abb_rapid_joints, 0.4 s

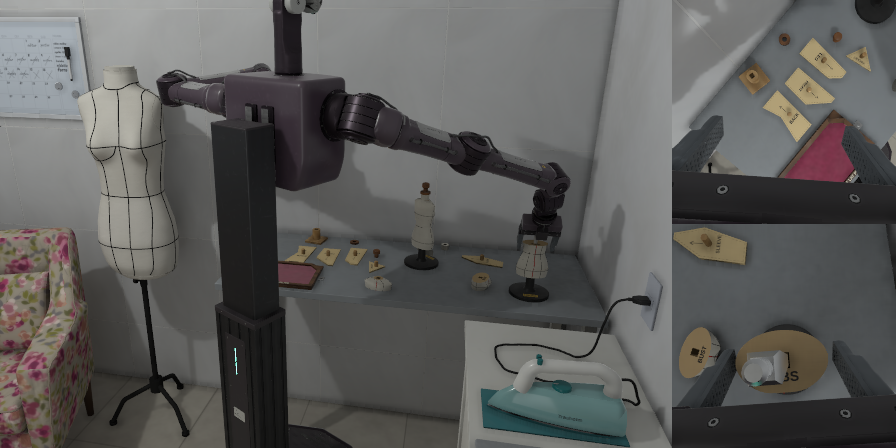R joints 65 35 -53 10 -60 2 -158, 659 -462 167, 42 24 -87, 50 -87 0, 88. L joints 74 97 -63 133 -75 3 -77, 401 331 392, 35 -15 -92, -43 -90 -1, 110. Torso joints 924. Base. Camera -967 -1040 816, 71 61 -34, 65 -76 0
T_ROB_R: MoveAbsJ [64.9,34.9,-52.5,9.9,-60.2,2.4,-157.9], vmax, fine, tool0;
T_ROB_R: g_MoveTo 87.9;
T_ROB_L: MoveAbsJ [73.7,96.7,-62.7,132.6,-74.9,3.5,-77.3], vmax, fine, tool0;
T_ROB_L: g_MoveTo 110.0;
Set_torso [923.7];
Set_base [0.0,0.0,0.0];

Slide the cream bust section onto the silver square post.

T_ROB_R: MoveAbsJ [54.5,48.6,-46.6,38.5,-63.0,-3.1,-144.6], vmax, fine, tool0;
T_ROB_L: MoveAbsJ [73.8,96.8,-62.6,132.7,-74.9,3.6,-77.3], vmax, fine, tool0;
Set_base [-0.1,0.1,0.0];
